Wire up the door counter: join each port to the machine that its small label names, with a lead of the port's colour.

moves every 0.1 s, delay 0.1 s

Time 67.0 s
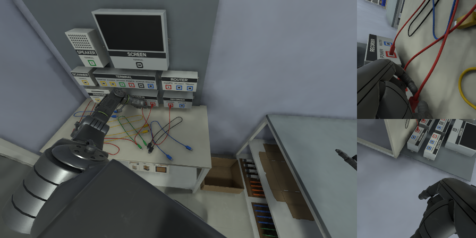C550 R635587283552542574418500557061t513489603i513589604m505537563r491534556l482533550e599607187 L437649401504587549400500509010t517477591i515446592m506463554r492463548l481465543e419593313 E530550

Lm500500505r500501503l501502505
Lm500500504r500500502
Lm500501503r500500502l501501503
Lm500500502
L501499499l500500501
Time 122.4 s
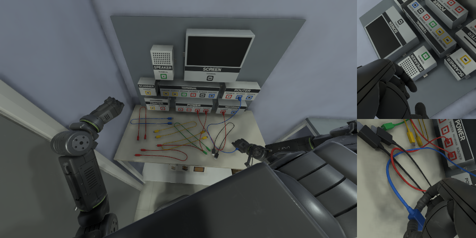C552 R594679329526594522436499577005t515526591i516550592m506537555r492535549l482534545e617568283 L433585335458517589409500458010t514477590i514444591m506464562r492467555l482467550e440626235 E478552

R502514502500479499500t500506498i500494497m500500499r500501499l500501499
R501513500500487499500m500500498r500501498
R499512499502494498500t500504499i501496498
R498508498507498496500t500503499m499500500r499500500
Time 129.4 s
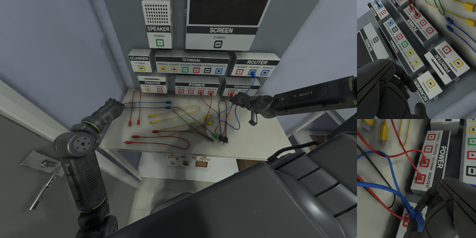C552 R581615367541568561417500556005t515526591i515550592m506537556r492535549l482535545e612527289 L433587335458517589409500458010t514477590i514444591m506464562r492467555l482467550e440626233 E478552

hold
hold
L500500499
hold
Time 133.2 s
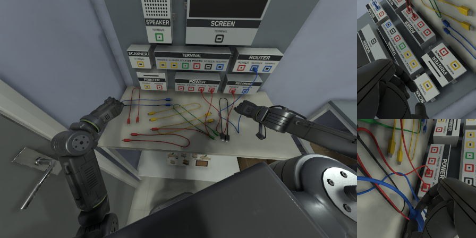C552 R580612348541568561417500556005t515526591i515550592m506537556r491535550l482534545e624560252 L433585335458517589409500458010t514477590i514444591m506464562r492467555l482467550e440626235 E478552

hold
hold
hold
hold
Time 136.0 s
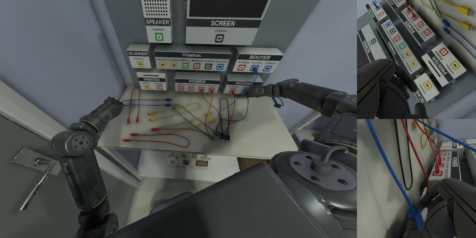C552 R603622388502576565400498505005t516526591i515549592m506538552r492537546l482536542e613558294 L433585335458517589409500458010t514477590i514444591m506464562r492467555l482467550e440626234 E478552

Rt502524484i505479483
Rt503526482i506477481
Rt503527480i506476479
hold
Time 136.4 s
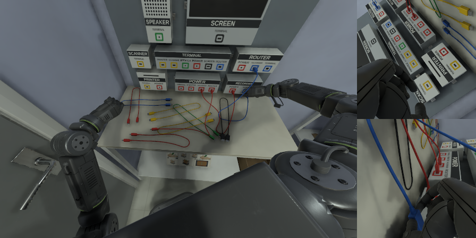C552 R603622388502576565400498505004t516527591i515549592m506538553r492536547l482535543e613558294 L433585335458517589409500458010t514477590i514444591m506464562r492467555l482467550e440626234 E478552

hold
hold
R499498500497500500500
R498498502493500501500
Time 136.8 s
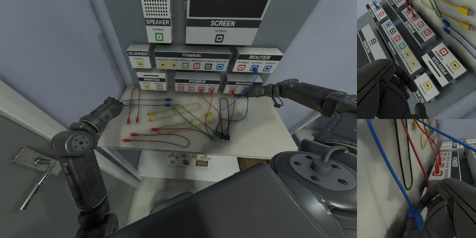C552 R603622388502576565400498505004t516527591i515550592m506538553r492536547l482535543e613558294 L433585335458517589409500458010t514477590i514444591m506464562r492467555l482467550e440626235 E478552

R498498503490500501500
R498498503489500501500
R498498502491500500500
R498498501494500500500
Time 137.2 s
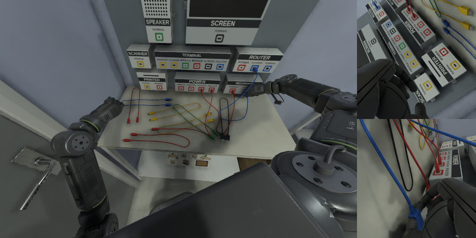C552 R603622389501583556400497506004t516527591i515550592m506538553r492536547l482535543e610559298 L433585335458517589409500458010t514477590i514444591m506464562r492467555l482467550e440626234 E478552

R499498502497500500500
R500498503
hold
R500499502
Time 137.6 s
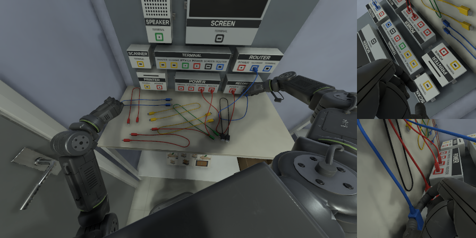C552 R603622390501585552400497506004t516527591i515550592m506538553r492536547l482535543e608560301 L433585335458517589409500458010t514477590i514444591m506464562r492467555l482467550e440626235 E478552

R501499501
R503499501
R504499501
R504499500
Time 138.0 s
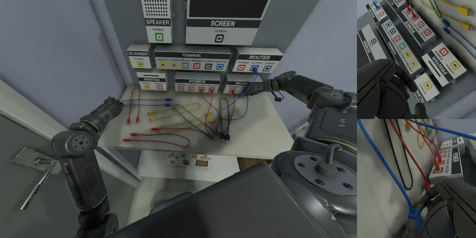C552 R603622391501585552400497505004t517527591i515550592m506538553r492536547l482535543e607561302 L433585335458517589409500458010t514477590i514444591m506464562r492467555l482467550e440626235 E478552

R504498498e499505500
R505499499t502526480
hold
R502499501
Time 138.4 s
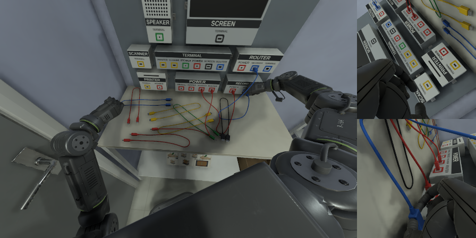C552 R605622391500585552400497505004t515528591i515550592m506538553r492536547l482535543e607562302 L433585335458517589409500458010t514477590i514444591m506464562r492467555l482467550e441626235 E478552

R498499501502498497500
R496499503504497494500t504525481i506474478
R496499503506496494500
R497498503508498496500
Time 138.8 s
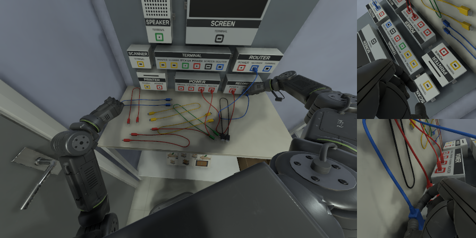C552 R604622392502584554400501503004t515528591i515551592m506538553r492536547l482535543e607562303 L433585335458517589409500458010t514477590i514444591m506464562r492467555l482467550e440626235 E478552

R498498501506499498500 L499500499
R499498500504500499500
hold
hold
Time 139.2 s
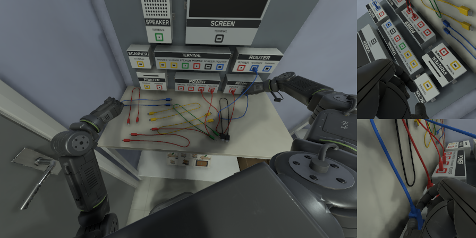C552 R604622393504580559400504501004t516528591i515550592m506538553r492536547l482535543e608562301 L433585335458517589409500458010t514477590i514444591m506464562r492467555l482467550e440626235 E478552

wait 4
R499498501
R500498503
R500498504
R500499505
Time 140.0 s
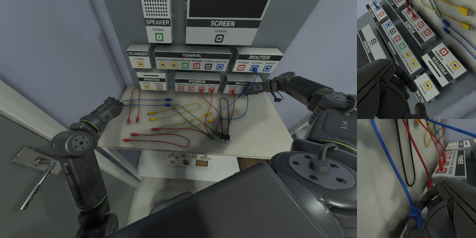C552 R604622393504580560400504501004t516528591i515550592m506538553r492536547l482535543e608562301 L433585335458517589409500458010t514477590i514444591m506464562r492467555l482467550e440626235 E478552

R500499506
R500499506
R500499506
R499499505
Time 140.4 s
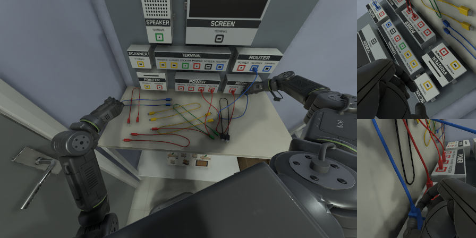C552 R604622395504580560400504501004t516528591i515550592m506538553r492536547l482535543e606563303 L433585335458517589409500458010t514477590i514444591m506464562r492467555l482467550e440626235 E478552

R499499505
hold
Rt500525481
Rt502525481i506475480
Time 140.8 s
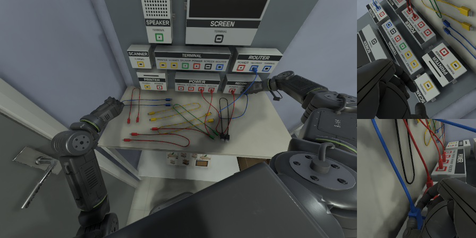C552 R604622395504580560400504501004t517528591i515550592m506538553r492536547l482535543e606563304 L433585336458517589409500458010t514477590i514444591m506464562r492467555l482467550e440626236 E478552

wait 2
R499499501
R499499499
R499499498
R499499498
R499499498
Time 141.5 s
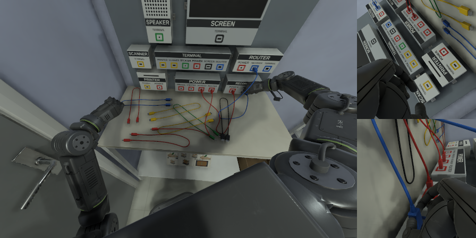C552 R604622394504580560400504501004t517528591i515550592m506538553r492536547l482535543e607563303 L433585335458517589409500458010t514477590i514444591m506464562r492467555l482467550e440626235 E478552

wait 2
Rt501521487i505480486
Rt500508496i501492496
Rt500499500i500501500
Rt500498500
Rt500498500i500502500
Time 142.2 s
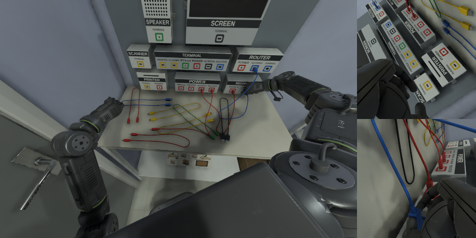C552 R604622394504580560400504501005t517527591i515551592m506538553r492536547l482535543e607562302 L433585335458517589409500458010t514477590i514444591m506464562r492467555l482467550e440626234 E478552

Rt500498500i500503500
Rt499495500i499506500m500499501r500499501l500499501
Rm500499505r500499504
Rt498497500m500498506r500499503l500499504
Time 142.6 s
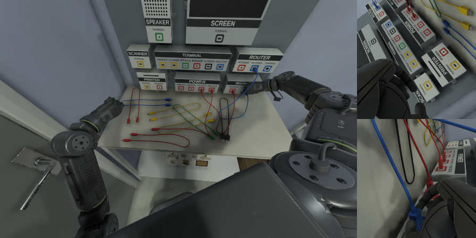C552 R604622394504580560400504502011t517523591i514556592m506538553r492535548l482534543e607562302 L433585335458517589409500458010t514477590i514444591m506464562r492467555l482467550e440626234 E478552

Ri500501499m500499506r500499506
Rm500500505
Rr500499504l501499503
R499498498m500500502r500500502l501499503
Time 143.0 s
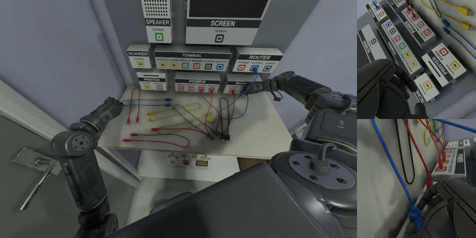C552 R604622394504580560400504502013t515521591i514557591m506537561r492534554l482534547e607562302 L433585335458517589409500458010t514477590i514444591m506464562r492467555l482467550e440626234 E478552

R499491493l501499503
R499482486l500500503
R498476473l500500501
R497475461m500500501
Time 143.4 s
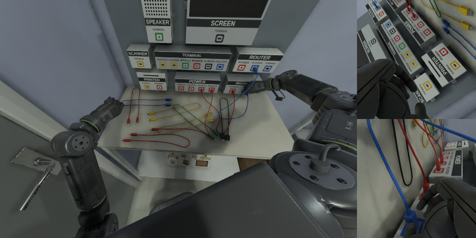C553 R604618391504580560400504502013t515521591i514557591m506536562r492534555l482533551e609560299 L433585335458517589409500458010t514477590i514444591m506464562r492467555l482467550e440626234 E478552

R496479448499503500500
R495484441497507501500
R494491436495511502500
R494496437494512502500
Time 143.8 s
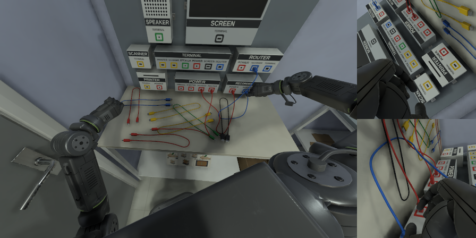C552 R603612374508581558400504507013t515521591i514557591m506536563r492534555l482533550e619550283 L433585335458517589409500458010t514477590i514444591m506464562r492467555l482467550e440626234 E478552

R495499455495509502500
R497500476
hold
hold
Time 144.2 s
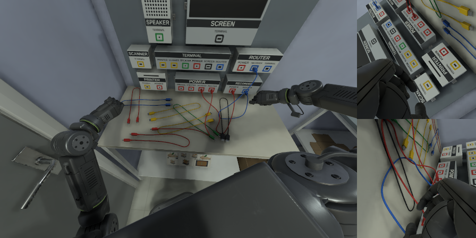C552 R602611361512584554401503517013t515521591i514557591m506536563r492534555l482533550e622541269 L433585335458517589409500458010t514477590i514444591m506464562r492467555l482467550e440626235 E478552

hold
hold
Re501505498
Re502511497
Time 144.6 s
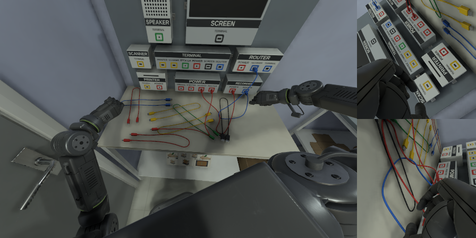C552 R602611360511584553401503517013t515521591i514557591m506536563r492534555l482533550e622541269 L433585335458517589409500458010t514477590i514444591m506464562r492467555l482467550e440626235 E478552

Re503517494
Re503519494
Re503521493
Re503522494
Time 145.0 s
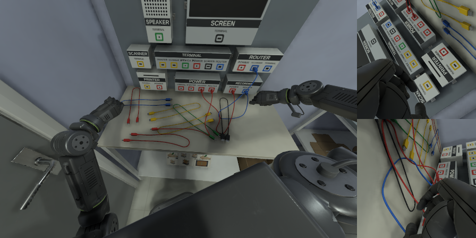C552 R602611360511584553401503517013t515521591i514557591m506536563r492534555l482533550e623545267 L433585335458517589409500458010t514477590i514444591m506464562r492467555l482467550e440626235 E478552

Re501522494 Le501500500
Re500521494
Re500521494
hold
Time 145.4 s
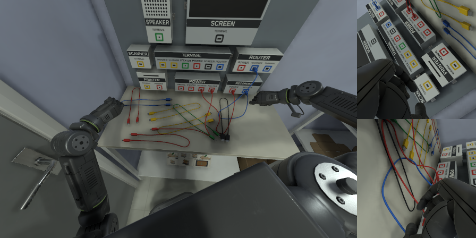C552 R602611360511584553401503517013t515521591i514557591m506536563r492534555l482533550e624553264 L433585335458517589409500458010t514477590i514444591m506464562r492467555l482467550e440626235 E478552

hold
hold
hold
R491498479498506501500e502499480
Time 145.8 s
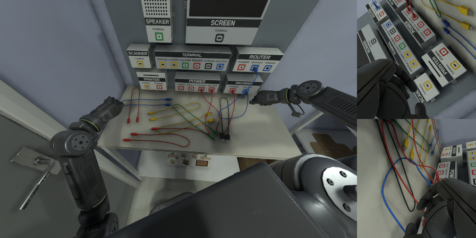C552 R602611360511584553401503517013t515521591i514557591m506536563r492534555l482533550e624556263 L433585335458517589409500458010t514477590i514444591m506464562r492467555l482467550e440625235 E478552

R481497462495513501500e502494465 Le499498498
R464497458493518502500
R449497469493519503500
R438499485494517504500
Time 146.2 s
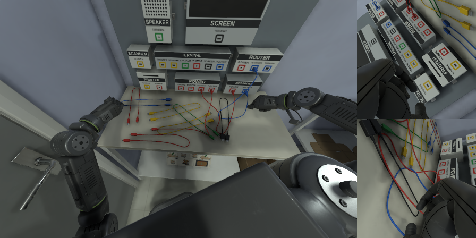C552 R594611349518587546405503531013t515521591i514557591m506536563r492534555l482533550e624554255 L432585335458517589409500458010t514477590i514444591m506464562r492467555l482467550e440626235 E478552

R433500497494516505500e499490528
R432500503494515505500e498503538
R433499504495516505500
R434498504496516504500
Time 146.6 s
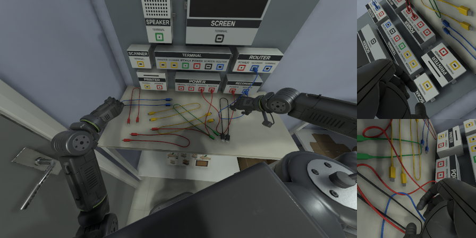C552 R572611347522591535413502549013t515521591i514557591m506536563r492534555l482533550e624549262 L433585335458517589409500458010t514477590i514444591m506464562r492467555l482467550e440625235 E478552

R434497504496516504500
R434498504495516504500
R434498504495516505500
R434499504496516505500
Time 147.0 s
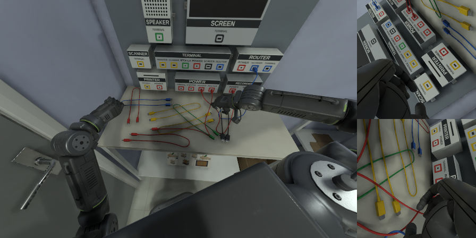C552 R549611349524594525424502565013t515521591i514557591m506536563r492534555l482533550e620553282 L433585335458517589409500458010t514477590i514444591m506464562r492467555l482467550e440626235 E478552

R434499504497516505500
R434499503497516506500e451502563
R434498503497515506500e445501558
R435498503497515506500e440502552
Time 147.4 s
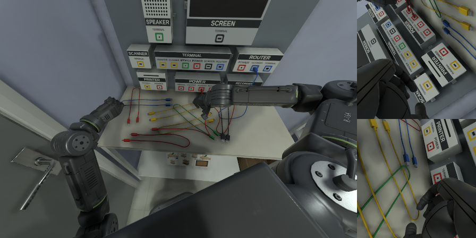C552 R526611350522596516438501578013t515521591i514557591m506536563r492534555l482533550e606555305 L433585335458517589409500458010t514477590i514444591m506464562r492467555l482467550e440625234 E478552

R434499503497515506500e438502546
R434500504497516506500e434494541
R438501508497517506500e431483534 Le500500501
R452504523498519507500e441477524 Le500502502
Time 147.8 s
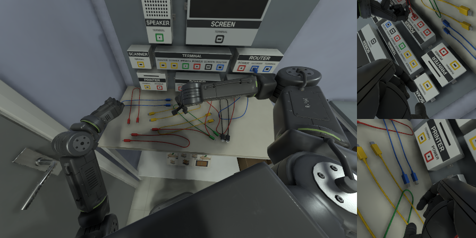C552 R503612352518598508453501589013t515521591i514557591m506536563r492534555l482533550e584555322 L433586335458517589409500458010t514477590i514444591m506464562r492467555l482467550e441626234 E478552

R471508539498520508500e456484515
R494512552499520509500e478495506 Le499500501
R509517555499518508500
R508526552500517508500
